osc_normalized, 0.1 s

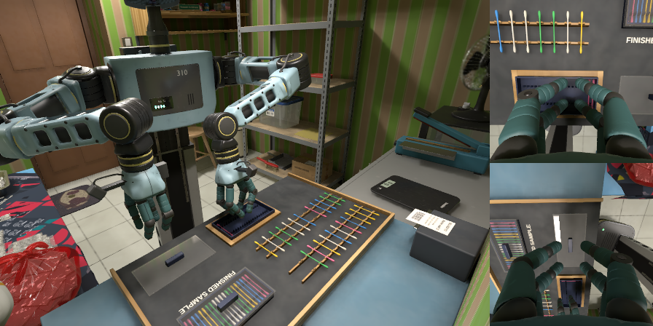R 490 -192 145, 0 0 -100, -98 -21 0, 26, tips 19 -21 131, 19 21 131, -19 21 131, -19 -21 131. L 464 30 79, 25 5 -97, 22 -98 0, 9, tips 19 13 131, 19 -13 131, -19 -13 131, -19 13 131. Base. Camera 986 -249 492, -78 45 -43, 51 86 -4

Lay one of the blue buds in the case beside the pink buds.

[0.000, 0.002, 0.000, 0.000, 0.000, 0.000, 0.53, 0.000, 0.000, 0.000, 0.000, 0.000, 0.000, 0.000, 0.000, 0.000, 0.000, 0.000, 0.000, 0.047, 0.123, -0.003, 0.009, -0.050, -0.001, 0.84, 0.000, 0.000, 0.000, 0.000, 0.000, 0.000, 0.000, 0.000, 0.000, 0.000, 0.000, 0.000, 0.000, 0.000, 0.000]
